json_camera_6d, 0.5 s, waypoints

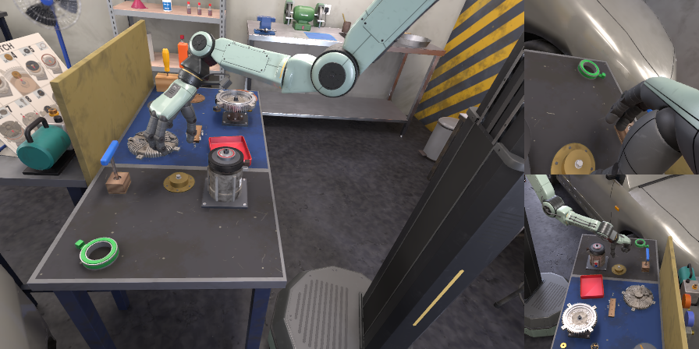R -240 -88 795, -9 79 60, -70 38 -61, 70, tips 19 11 149, 31 100 150, 8 101 150, -13 48 80. Base. Camera 582, 9 -79 -61
{"arm": {"position": [-0.240, -0.088, 0.795], "rotation": [0.712, 0.477, -0.515, -0.696, 0.382, -0.609], "gripper": 0.070, "thumb": [0.019, 0.011, 0.149], "index": [0.031, 0.100, 0.150], "middle": [0.008, 0.101, 0.150], "ring": [-0.013, 0.048, 0.080]}, "base": [0.000, 0.000, 0.000]}

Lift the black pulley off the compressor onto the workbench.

{"arm": {"position": [-0.146, -0.101, 0.760], "rotation": [0.709, 0.479, -0.518, -0.699, 0.382, -0.604], "gripper": 0.105, "thumb": [0.020, -0.006, 0.149], "index": [0.031, 0.118, 0.150], "middle": [0.008, 0.118, 0.150], "ring": [-0.013, 0.049, 0.079]}, "base": [0.001, 0.000, 0.000]}
